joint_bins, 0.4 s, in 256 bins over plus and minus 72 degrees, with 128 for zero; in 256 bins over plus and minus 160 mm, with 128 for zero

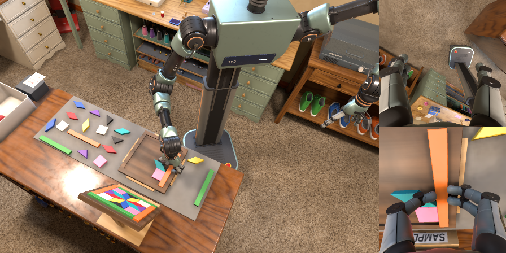R joints -6 26 101 24 -93 -50, 393 -369 933, 2 -2 -100, 58 82 -1, 17, tips 0 -19 130, 12 15 131, -12 15 131. L joints -23 136 122 -61 47 -60, 411 362 1226, 0 0 -100, 0 -100 0, 126, tips 0 75 145, 12 -74 147, -12 -74 147. Torso joints 916. Base. Camera 877 -421 2084, -52 14 -84, 16 98 6

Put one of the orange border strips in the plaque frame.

128 128 129 128 127 128 52 128 124 129 128 133 128 128 133 128 128 128 128 128 128 128 255 128 128 128 128 128 128 128 128 128 128 128 128 128
